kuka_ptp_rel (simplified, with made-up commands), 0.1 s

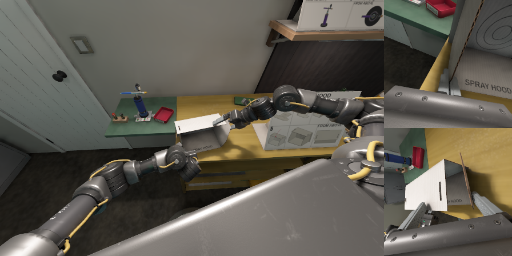R joints 52 74 -64 123 -46 -6 -39, 468 -317 965, 40 51 -76, -8 -81 -58, 109. L joints 47 -6 -88 90 -63 -94 -32, 464 -93 837, 77 -7 -64, -9 -100 1, 1. Torso joints 786. Base. Camera 120 -25 1476, 59 -21 -78, -33 -94 0

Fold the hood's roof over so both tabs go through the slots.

R: PTP_REL {A1 1.42, A2 -1.94, A3 -0.15, A4 0.85, A5 -2.92, A6 -2.06, A7 2.15}
L: GRIP(0.2)
